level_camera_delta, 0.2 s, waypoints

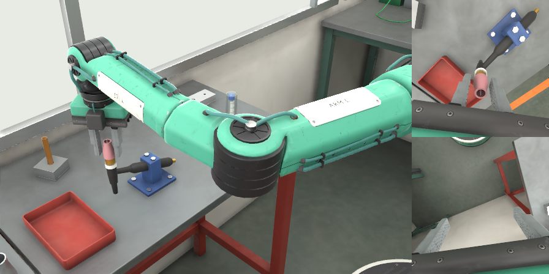R 346 387 1287, 0 100 0, -84 0 -54, 110. L -217 549 783, 0 100 0, 99 0 -14, 33. Camera 698, -1 55 83, 100 2 0

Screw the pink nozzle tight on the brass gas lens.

R500500500500500500500 L501500500500511500484
